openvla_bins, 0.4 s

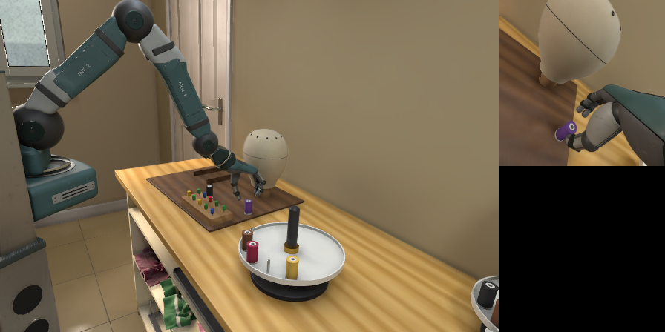R -4 91 1087, 11 92 37, 92 -24 30, 46, tips 15 16 124, 24 77 126, 7 77 125. Camera 1308, 3 -95 -32

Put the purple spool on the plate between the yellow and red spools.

128 144 134 128 128 128 95 128 132 128 128 123 128 128 124 128
